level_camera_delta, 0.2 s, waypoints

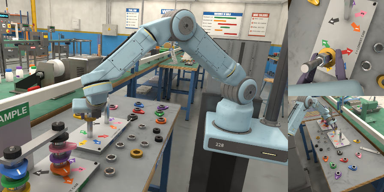R -160 301 755, -15 77 62, 97 0 23, 40. Camera 404, 2 27 96, 100 -6 0

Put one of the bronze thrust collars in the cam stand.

R501538501500500500492
